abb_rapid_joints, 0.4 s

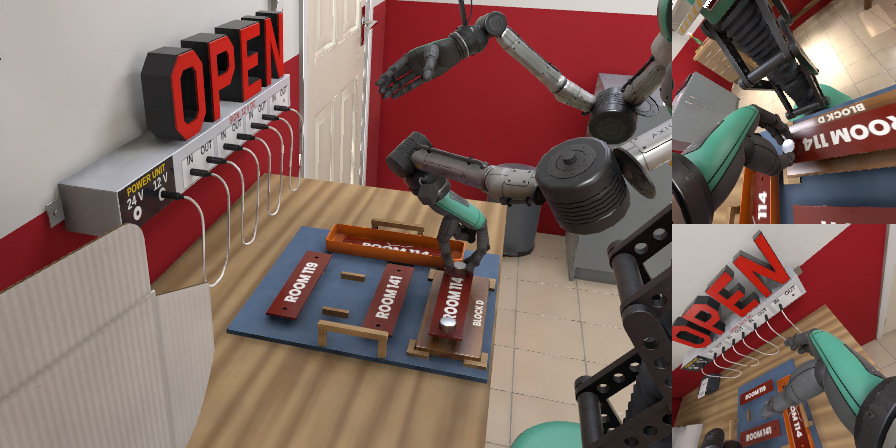R joints 19 23 1 110 48 -69 71, 557 -177 317, 29 87 -39, 86 -42 -31, 96, tips 15 -12 123, 21 106 124, 4 106 125, -13 107 122, -28 104 102. L joints 54 20 -69 68 87 -100 -119, 395 75 64, 1 0 -100, 96 28 1, 18, tips 14 -30 124, 24 -64 125, 6 -63 125, -10 -41 61, -21 -40 55. Torso joints 364. Base. Camera 360 1084 633, 23 -86 -45, -96 -26 2
T_ROB_R: MoveAbsJ [19.0,23.0,0.9,110.3,47.7,-69.4,71.4], vmax, fine, tool0;
T_ROB_R: g_MoveTo 96.0;
T_ROB_R: Set_thumb [14.9,-12.0,123.1];
T_ROB_R: Set_index [21.1,105.6,124.2];
T_ROB_R: Set_middle [3.9,106.3,125.3];
T_ROB_R: Set_ring [-12.5,106.7,121.6];
T_ROB_R: Set_little [-28.1,104.4,102.2];
T_ROB_L: MoveAbsJ [53.6,20.2,-69.3,68.3,86.8,-100.3,-119.2], vmax, fine, tool0;
T_ROB_L: g_MoveTo 18.1;
T_ROB_L: Set_thumb [13.9,-30.3,124.4];
T_ROB_L: Set_index [24.1,-63.8,125.1];
T_ROB_L: Set_middle [6.1,-63.0,124.8];
T_ROB_L: Set_ring [-9.7,-41.1,61.2];
T_ROB_L: Set_little [-21.4,-40.0,55.3];
Set_torso [364.5];
Set_base [0.0,0.0,0.0];

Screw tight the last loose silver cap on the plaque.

T_ROB_R: MoveAbsJ [18.9,23.0,0.9,110.3,47.7,-69.5,71.4], vmax, fine, tool0;
T_ROB_L: MoveAbsJ [53.2,20.3,-68.7,68.3,86.6,-100.4,-118.7], vmax, fine, tool0;
T_ROB_L: g_MoveTo 21.0;
T_ROB_L: Set_thumb [14.1,-28.2,124.5];
T_ROB_L: Set_index [24.0,-64.8,125.1];
T_ROB_L: Set_middle [6.1,-64.5,124.7];
T_ROB_L: Set_ring [-9.7,-41.1,61.3];
T_ROB_L: Set_little [-20.6,-40.4,55.3];
Set_base [0.1,0.0,0.0];
